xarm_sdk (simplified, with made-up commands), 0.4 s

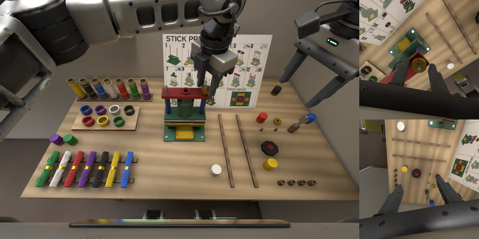R 352 -263 311, 0 0 -100, 94 33 0, 70. L 440 -79 235, 0 0 -100, -81 -58 0, 41. Base. Head 0 55. Camera 112 0 536, 57 0 -82, 0 -100 0
right.set_servo_cartesian([352.3, -263.1, 311.0, 180.0, 0.0, 109.4])
right.set_gripper_position(540)
left.set_servo_cartesian([440.4, -78.8, 234.7, 179.9, 0.1, -54.5])
left.set_gripper_position(314)
base.move(0.0, 0.0, 0.0)
head.move(0.0, 55.0)

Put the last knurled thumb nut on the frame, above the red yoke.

right.set_servo_cartesian([376.4, -295.4, 262.1, 180.0, -0.1, 100.1])
right.set_gripper_position(484)
left.set_servo_cartesian([427.6, -34.3, 274.3, 180.0, 0.0, -36.9])
left.set_gripper_position(362)
